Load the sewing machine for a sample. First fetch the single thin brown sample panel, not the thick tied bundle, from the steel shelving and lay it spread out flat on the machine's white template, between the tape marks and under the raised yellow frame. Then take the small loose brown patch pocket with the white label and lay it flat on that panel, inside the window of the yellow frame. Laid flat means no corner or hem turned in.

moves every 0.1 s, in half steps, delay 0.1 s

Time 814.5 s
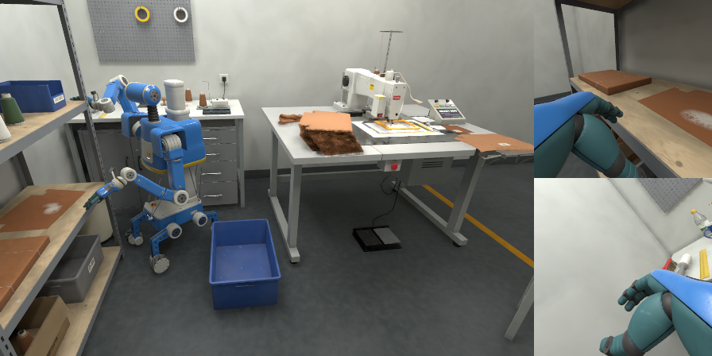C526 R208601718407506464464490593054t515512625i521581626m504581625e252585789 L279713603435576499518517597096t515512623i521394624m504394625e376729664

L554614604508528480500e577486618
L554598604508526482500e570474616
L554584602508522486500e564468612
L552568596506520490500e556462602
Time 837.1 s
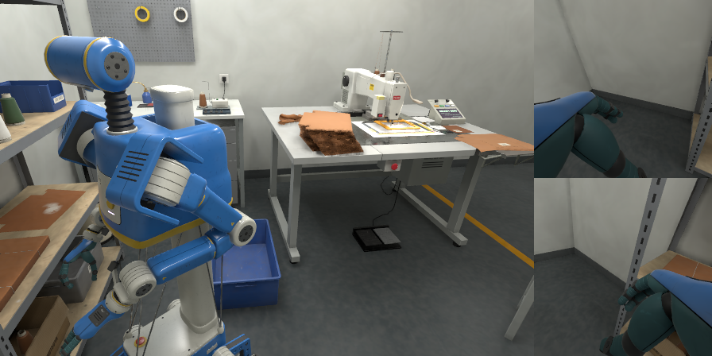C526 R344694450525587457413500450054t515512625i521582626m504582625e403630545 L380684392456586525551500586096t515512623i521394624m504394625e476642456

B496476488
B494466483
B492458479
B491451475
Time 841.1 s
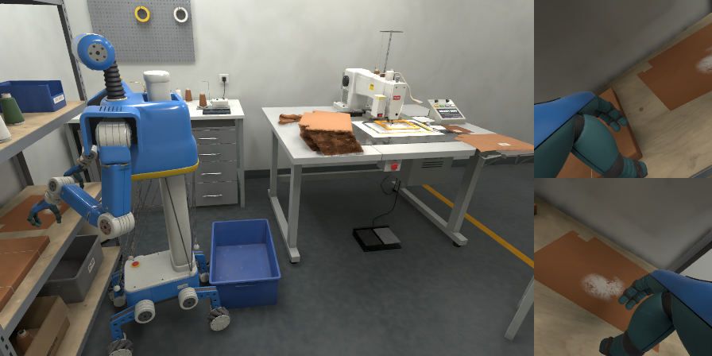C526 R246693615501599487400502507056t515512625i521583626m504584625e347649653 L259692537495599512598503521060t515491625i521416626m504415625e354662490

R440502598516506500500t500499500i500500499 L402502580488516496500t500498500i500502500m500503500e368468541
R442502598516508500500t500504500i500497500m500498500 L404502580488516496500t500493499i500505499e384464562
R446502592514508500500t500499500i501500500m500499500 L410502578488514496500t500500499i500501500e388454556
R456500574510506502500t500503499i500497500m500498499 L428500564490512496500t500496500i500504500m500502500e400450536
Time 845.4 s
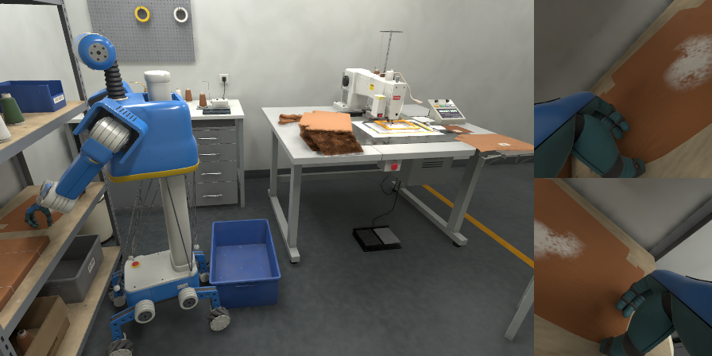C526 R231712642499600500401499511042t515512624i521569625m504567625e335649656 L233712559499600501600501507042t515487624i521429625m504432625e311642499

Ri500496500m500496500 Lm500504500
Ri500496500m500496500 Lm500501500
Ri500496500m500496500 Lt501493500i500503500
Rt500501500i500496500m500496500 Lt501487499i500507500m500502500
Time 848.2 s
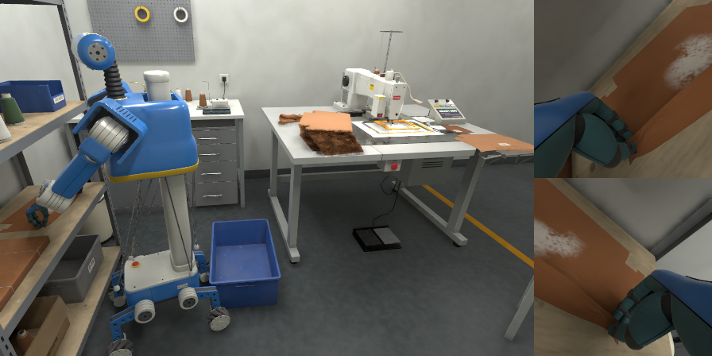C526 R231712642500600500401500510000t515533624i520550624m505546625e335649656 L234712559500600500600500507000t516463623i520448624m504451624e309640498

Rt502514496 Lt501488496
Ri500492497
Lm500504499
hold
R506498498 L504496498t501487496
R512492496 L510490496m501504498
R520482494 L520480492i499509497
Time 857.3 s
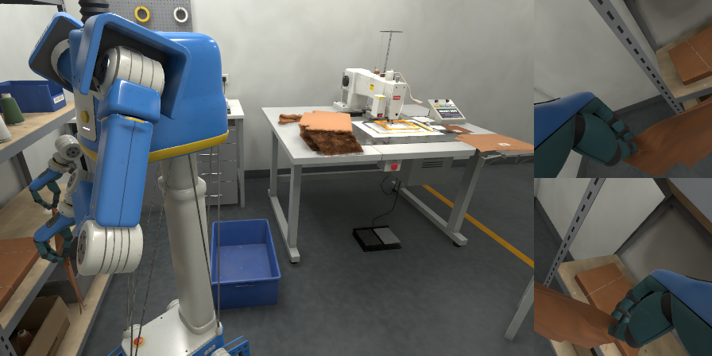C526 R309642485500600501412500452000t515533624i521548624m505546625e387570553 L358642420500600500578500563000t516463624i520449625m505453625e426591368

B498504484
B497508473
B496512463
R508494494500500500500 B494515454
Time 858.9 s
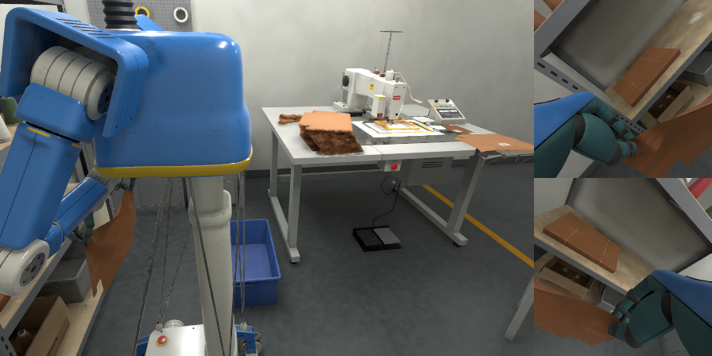C526 R368643523500600500402500519000t515533624i521548624m505546625e474570522 L364642441500600500600500498000t516463624i520449625m505453625e381591357

B493520437
B493517444
B494514452
B495512460
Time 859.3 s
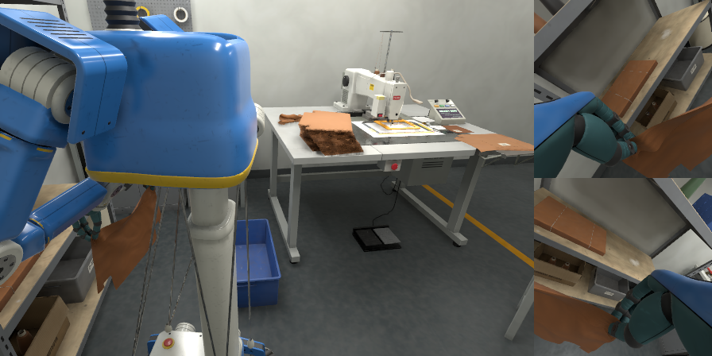C526 R387642524500600500407500536000t515533624i521548624m505546625e490570505 L368642445500600500598500480000t516463624i520449625m505453625e370590359

B497509470
B498506480
B499503490
B498499495
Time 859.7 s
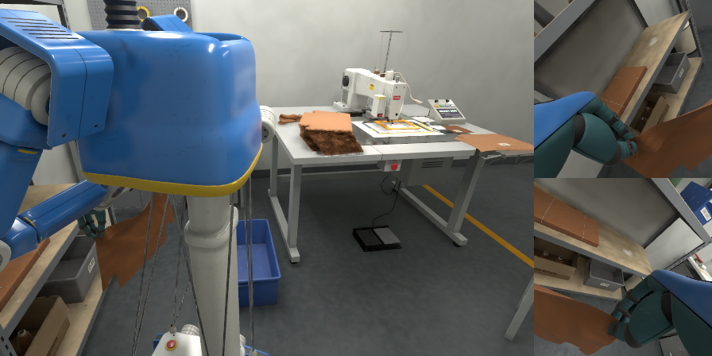C526 R395642524500600500410500544000t515533624i521548624m505546625e495570498 L369642447500600500596500472000t516463624i520449625m505453625e366590360

B495492491
B490486483
B484479474
B479473465
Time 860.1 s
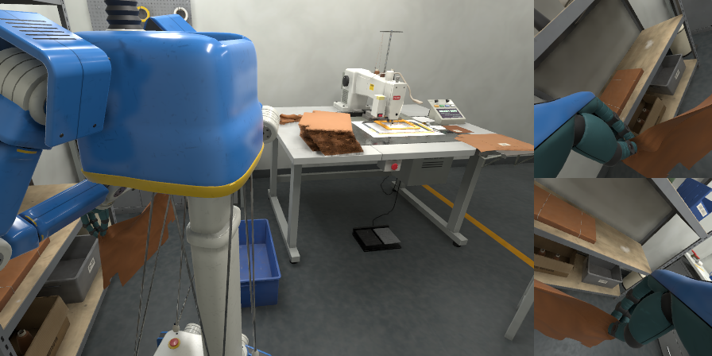C526 R401642528500600500412500547000t515533624i521548624m505546625e503570500 L373643451501600500595499469000t516463624i520449625m505453625e368591368

B475467456
B471462449
B467458443
B463454437
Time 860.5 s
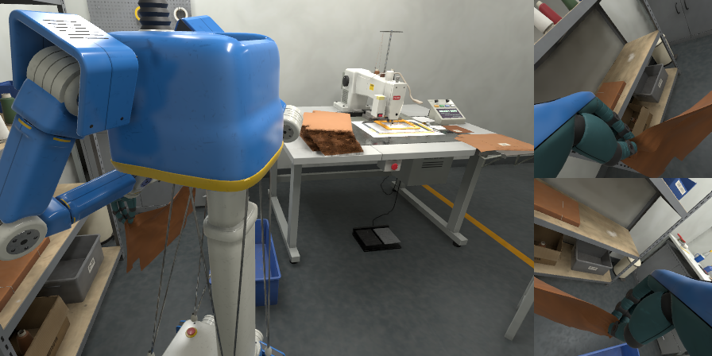C526 R429643544500600500419500559000t515533624i521548624m505546625e528570502 L391643472501600500590500456000t516463624i520449625m505453625e375591392

B460451433
B457448429
B456447427
B455446425
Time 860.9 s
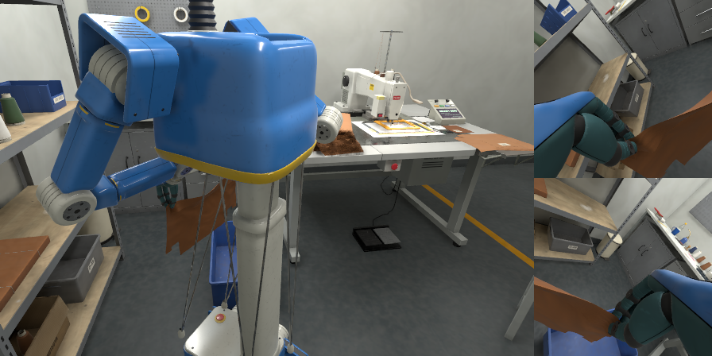C526 R474643560500600500433500574000t515533624i521548624m505546625e563570498 L422643497500600500579500439000t516463624i520449625m505453625e390590421

B454445424
B454445424
B454445424
B457447427
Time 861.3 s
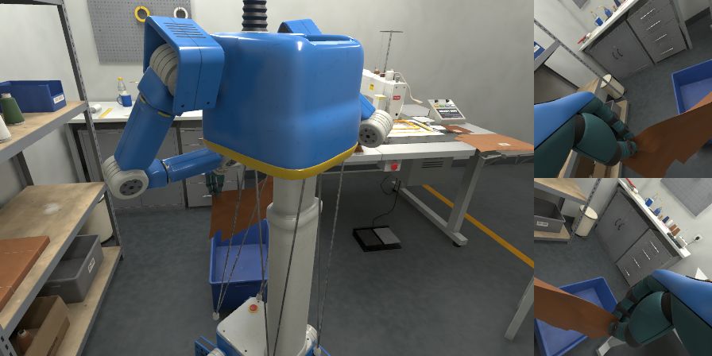C526 R527643566500600499451500587000t515533624i521548624m505546625e599570486 L462643517500600500563499423000t516463624i520449625m505453625e413590450

B459449431
B462452435
B464456440
B469461446
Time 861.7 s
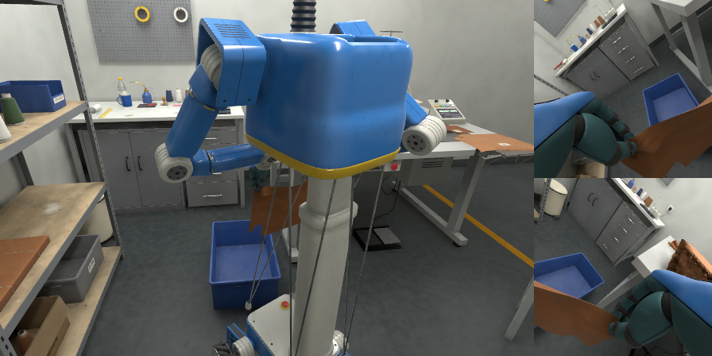C526 R574643561499600500469500595000t515533624i521548624m505546625e627570469 L500642526500600500546500411000t516463624i520449625m505453625e438590470

B473466454
B478471462
B482477469
B488483477
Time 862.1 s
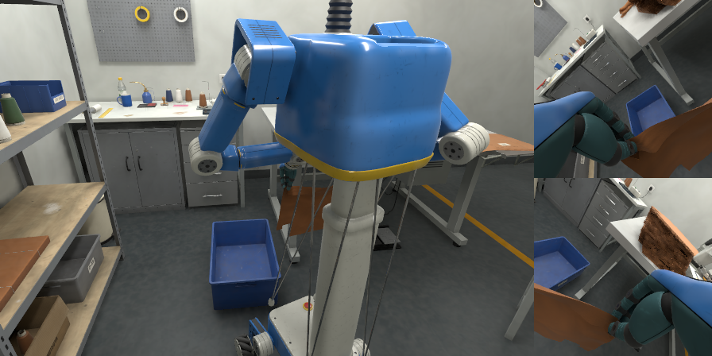C526 R604643553499600500482500598000t515533624i521548624m505546625e642570455 L526642528500600500534500406000t516463624i520449625m505453625e454590479

B493490486
B497495495
B500496498
B502490498
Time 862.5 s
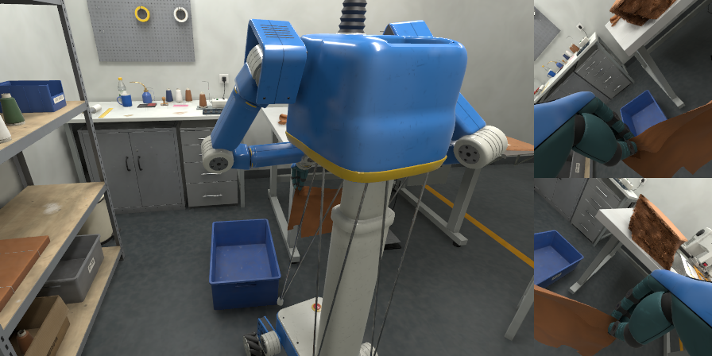C526 R611643550499600500486500599000t515533624i521548624m505546625e646570453 L533642528500600500531500405000t516463624i520449625m505453625e459590482

B503482496
B504474494
B504467492
B505460491
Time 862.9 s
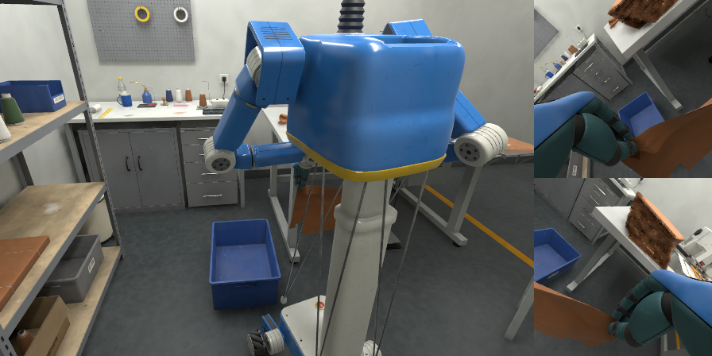C526 R618642553501600500487500599000t515533624i521548624m505546625e655570457 L539642532501600500530500404000t516463624i520449625m505453625e468591489

B506455489
B507450488
B508445486
B508440485
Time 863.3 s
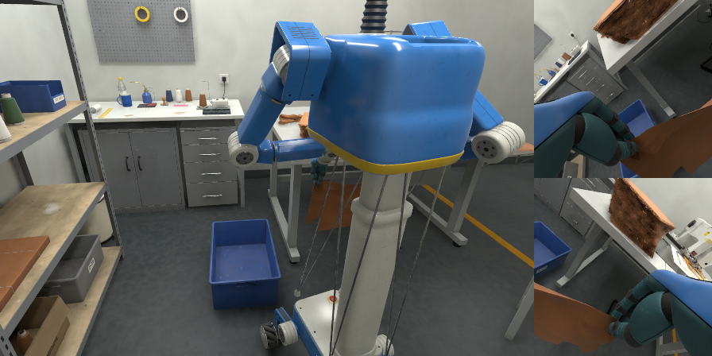C526 R640642562500600500490500600000t515533624i521548624m505546625e673570464 L560642543500600500526500404000t516463624i520449625m505453625e488591503

B508436484
B509433484
B509430483
B509429483
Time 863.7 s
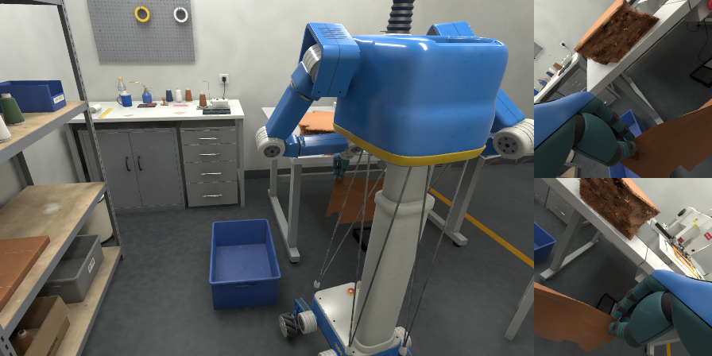C526 R668642572500600500495500600000t515533624i521548624m505546625e697570473 L587642557500600500522500402000t516463624i520449625m505453625e514591520

B509428482
B510427482
L500498498 B510428482
B509429483
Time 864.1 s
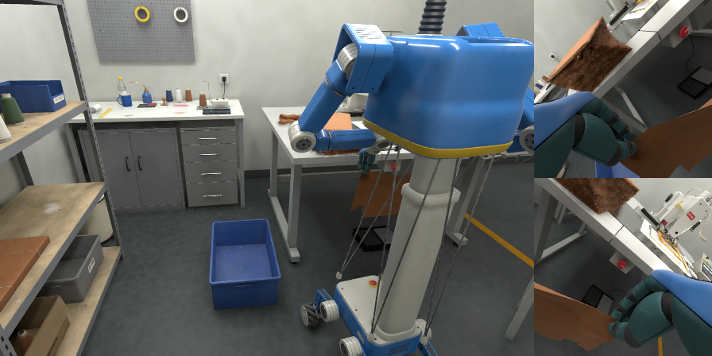C526 R701643581500600500501500600000t515533624i521548624m505546625e724570481 L620642571500600500517500401000t516463624i520449625m505453625e544590538

B509431483
B509434484
B508438485
B508440485
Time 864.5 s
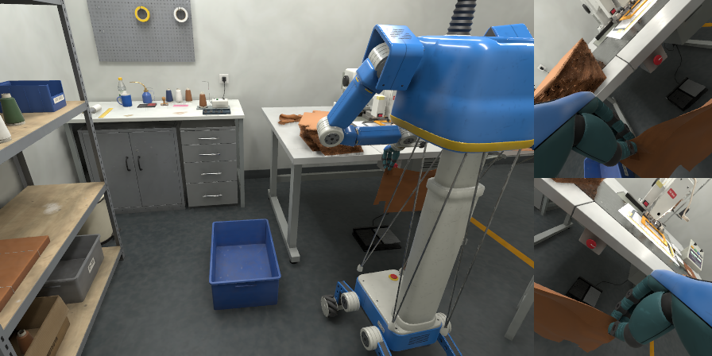C526 R733643589499600500505500600000t515533624i521548624m505546625e750570487 L651642582500600500512500401000t516463624i520449625m505453625e573590553

B507444486
B507451488
B506457490
B505462491
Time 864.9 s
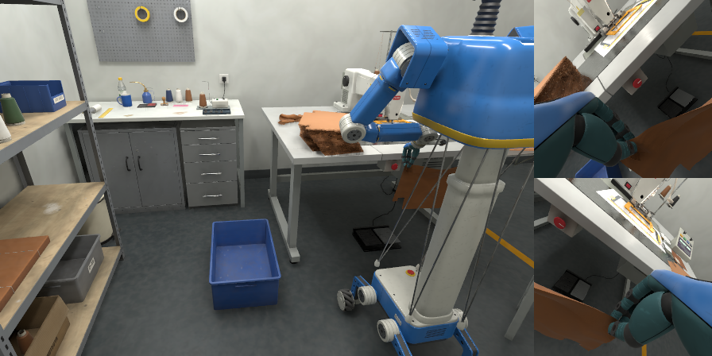C526 R757643593499600500509500600000t515533624i521548624m505546625e769570491 L676642590500600500508500400000t516463624i520449625m505453625e595590563

B504469492
B504476494
B503483496
B501490498
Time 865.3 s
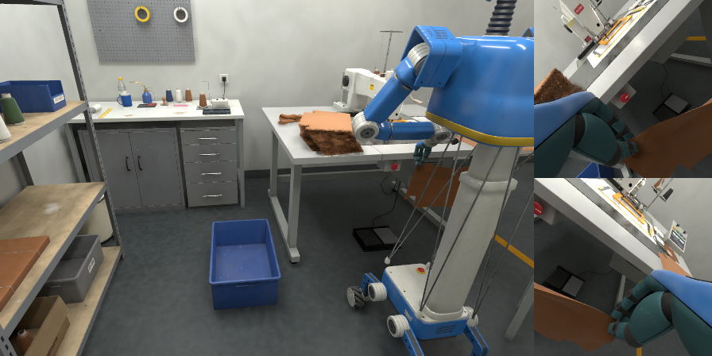C526 R771643596499600500511500599000t515533624i521548624m505546625e779570492 L689642594500600500506500400000t516463624i520449625m505453625e606590568

hold
hold
hold
hold
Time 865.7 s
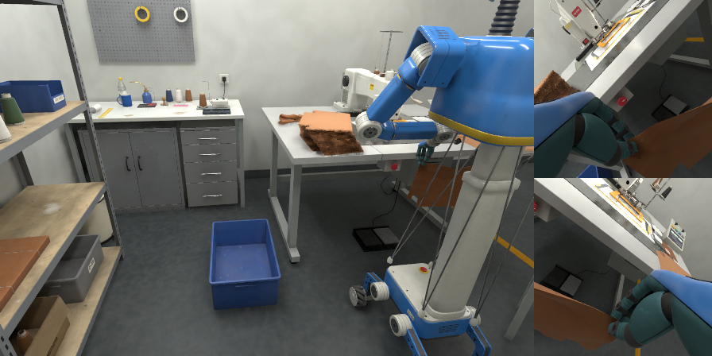C526 R772643596500600500512500599000t515533624i521548624m505546625e780570492 L690642594500600500505500400000t516463624i520449625m505453625e607590568

hold
hold
hold
hold
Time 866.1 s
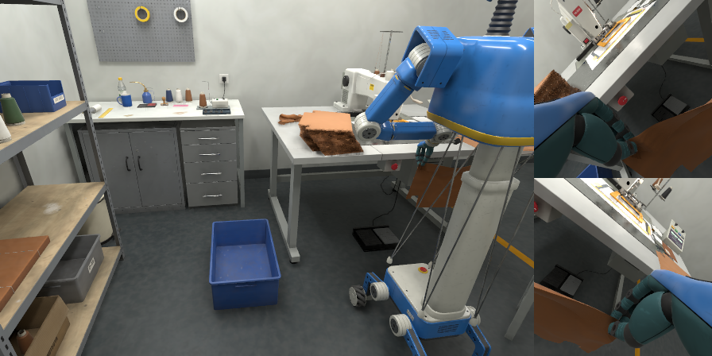C526 R772643596500600500512500599000t515533624i521548624m505546625e780570493 L690642594500600500505500400000t516463624i520449625m505453625e607590569

hold
hold
hold
hold
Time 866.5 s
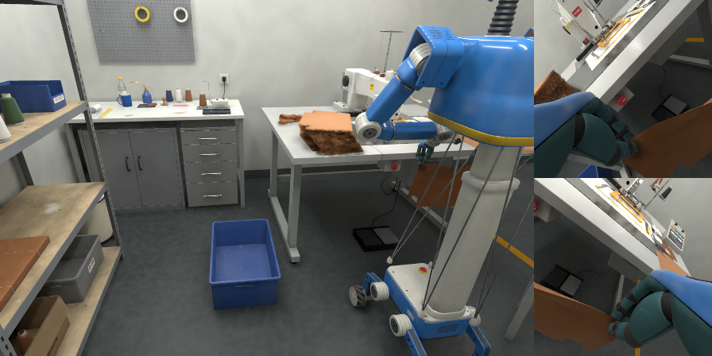C526 R772643596500600500512500599000t515533624i521548624m505546625e780570493 L690642594500600500505500400000t516463624i520449625m505453625e607590569

R500496498 L500496498
R500484498e500486500 L500484498e500488500
R500468498e500470500 L500468498e500470500
R498450500e500456500 L498452500e500456500
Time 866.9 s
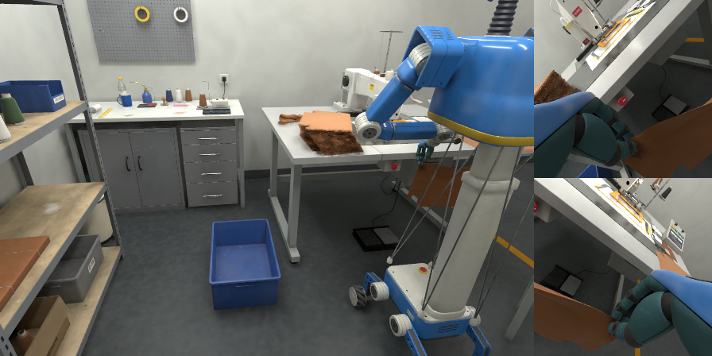C526 R772641596500600500512500599000t515533624i521548624m505546625e781568492 L690641594500600500505500400000t516463624i520449625m505453625e607588569

R498442500e502450500 L498442500e500452502
R498442500e502450500 L498442500e500452500
R500446498e502450500 L498446498e500452500
R500450498e500452500 L498450498e500452500
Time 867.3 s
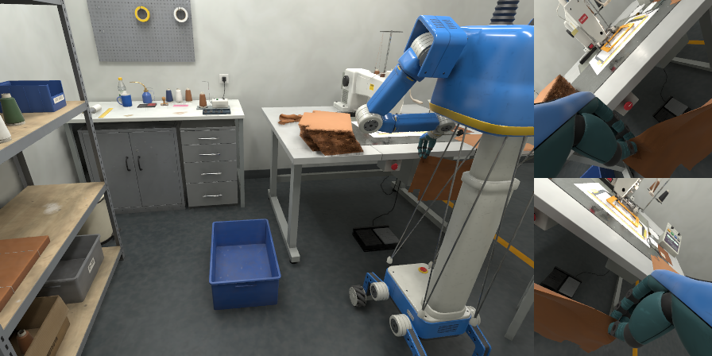C526 R772631596500600500512500599000t515533624i521548624m505546625e781558492 L690630594500600500505500400000t516463624i520449625m505453625e607579569

R500450498e500452500 L498452498e500452500
R498458500e498456502 L500460500e500454500
R498474500e496468502 L500476500e502464498
hold
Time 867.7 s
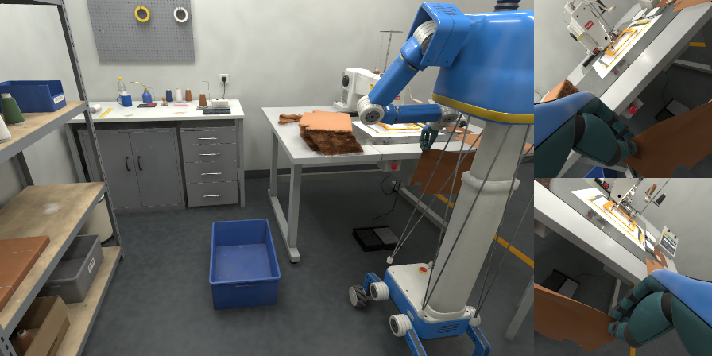C526 R772622596500600500512500599000t515533624i521548624m505546625e781550493 L690622594500600500505500400000t516463624i520449625m505453625e607570569

hold
hold
L498496498
hold
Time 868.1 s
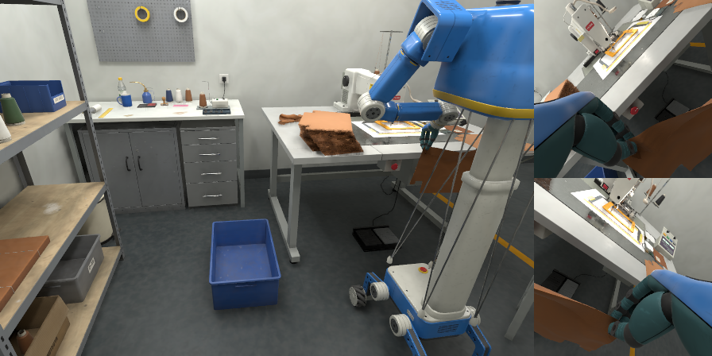C526 R772622596500600500512500599000t515533624i521548624m505546625e780550493 L690622594500600500505500400000t516463624i520449625m505453625e607570568

hold
hold
hold
R496496516 L496496516
R490496536 L490496536
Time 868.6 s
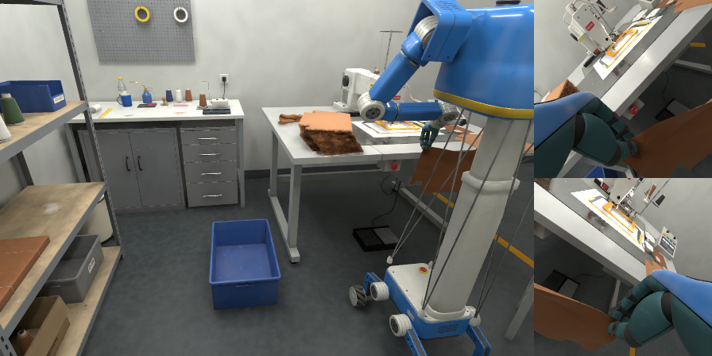C526 R772622596500600500512500599000t515533624i521548624m505546625e780550493 L690622594500600500505500400000t516463624i520449625m505453625e607569569

R482494568 L482494568
R474492590 L474492592e480470540
R464484606502496500500 L464486604502500500500e474462544
R456476606504492500500 L456476600506500500500e466458538
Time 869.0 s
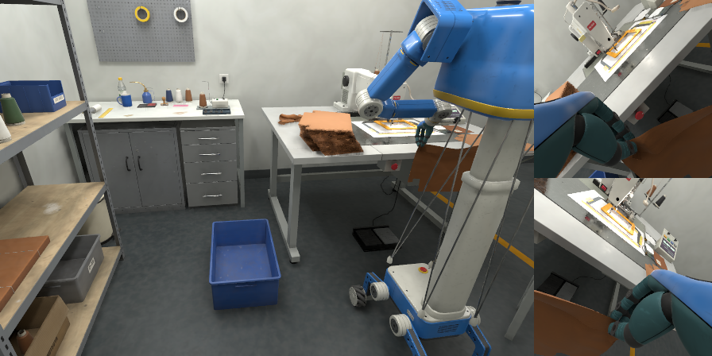C526 R768621609500600500512500599000t515533624i521548624m505546625e781562507 L687621608500600500505500400000t516463624i520449625m505453625e604564575

R444460596510488500500 L444462584510500500500e454456524
R434446578514484500500 L434448564514500500500e444454512
R426434562518478500500 L426436544518500500500e436450500
R422428552520476500500 L422430530520500502500
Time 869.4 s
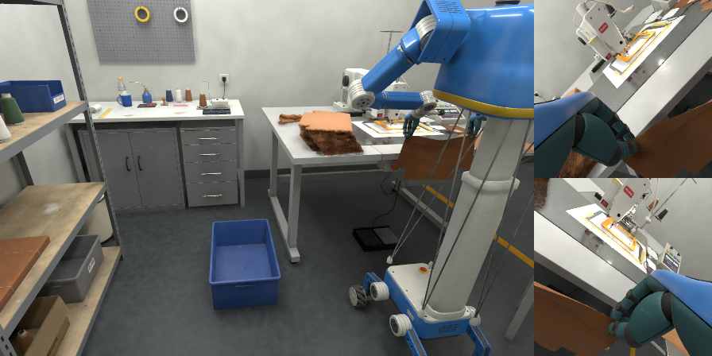C526 R758614628499600506503494600000t515533624i521548624m505546625e781571522 L676613625500600506505506400000t516463624i520449625m505453625e594555578

R418426546524478500500 L418426526524498502500
R416428544528482502500 L418428524528498502500
R416430542532486504500 L416430524532496502500
R414430540534488506500 L416430522534496504500e440442460
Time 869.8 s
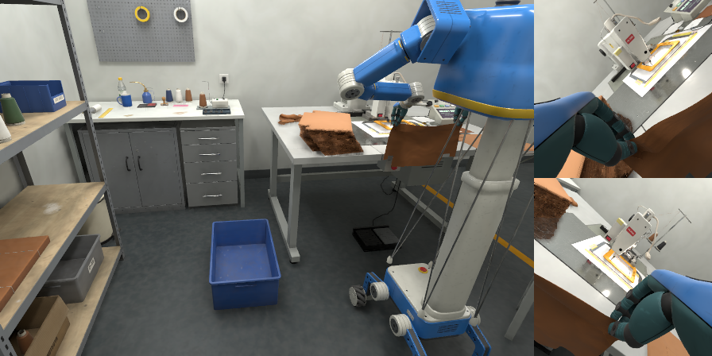C526 R742600639498597522489478597000t515533624i521548624m505546625e778575530 L660600631499597523506523403000t516463624i520449625m505453625e580545573

R416432534536492506500 L416432520536496504500e444440458
R420436530534494506500 L422436518534496504500
R438450524528496504500 L438452512528496504500
R454462518520498504500e480508516 L458464508520496502500
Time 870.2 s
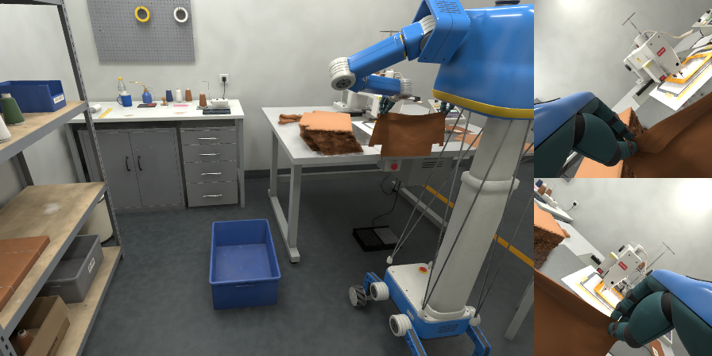C526 R726587647493590543485456589000t515533624i521548624m505546625e768578533 L645587637496590544508544411000t516463624i520449625m505453625e570535565

R478480508e498504512 L480482504
R496492502504500502500
L504496500502500502500
L504496498
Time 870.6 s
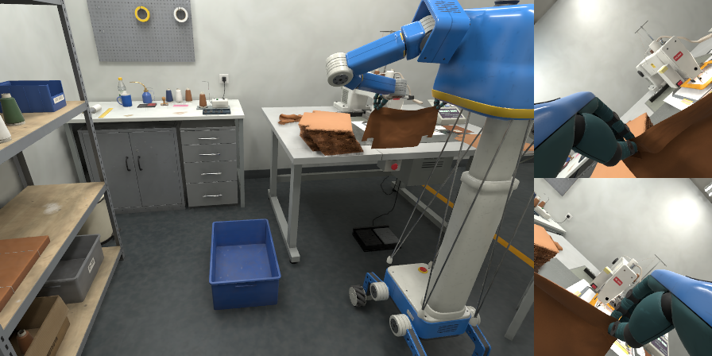C526 R722584649492587549485450585000t515533624i521548624m505546625e768579534 L640584638495587549509550414000t516463624i520449625m505453625e569533563

hold
hold
hold
hold
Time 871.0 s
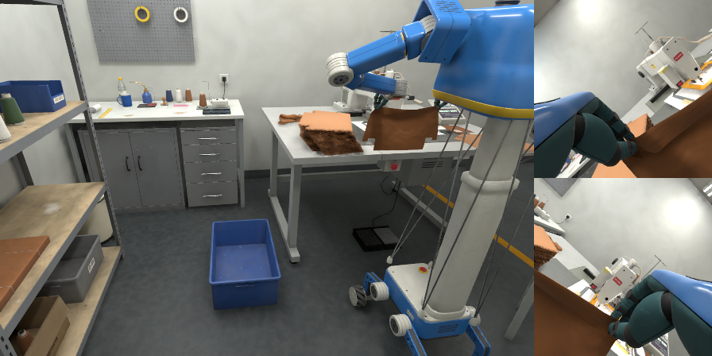C526 R722584649492587549485450585000t515533624i521548624m505546625e768579534 L640584638495586550509550414000t516463624i520449625m505453625e569533563

R504498498 L504498498
hold
hold
L502496496
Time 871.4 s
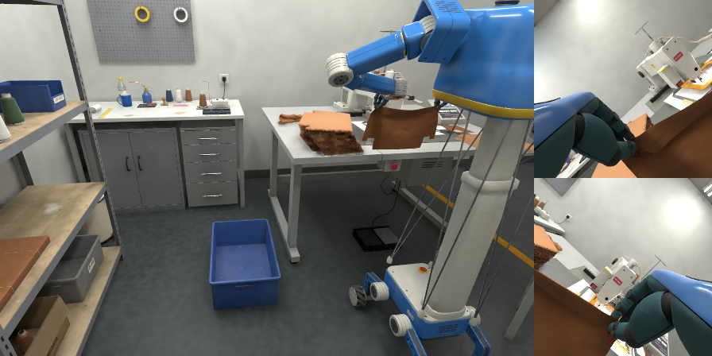C526 R722584649492587549485450585000t515533624i521548624m505546625e768579534 L641584638495586550509550414000t516463624i520449625m505453625e569534563

hold
hold
hold
hold
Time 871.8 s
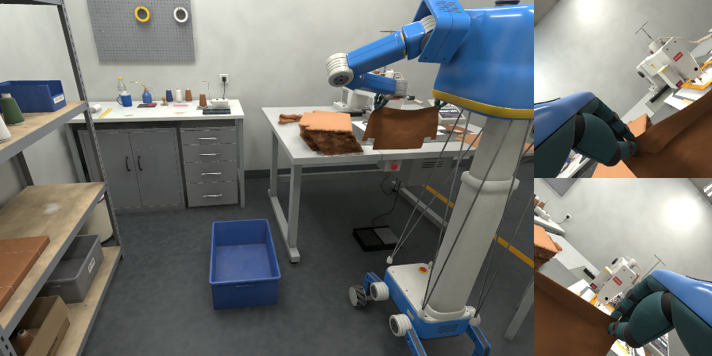C526 R722584649492587549485450585000t515533624i521548624m505546625e768579534 L641584638495586550509550414000t516463624i520449625m505453625e569534563

hold
hold
hold
hold
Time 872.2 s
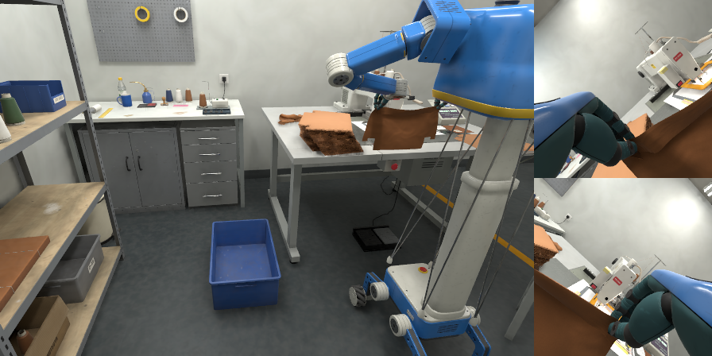C526 R722584649492587549485450585000t515533624i521548624m505546625e768579534 L641584638495586550509550414000t516463624i520449625m505453625e569534563

hold
hold
hold
B504496500
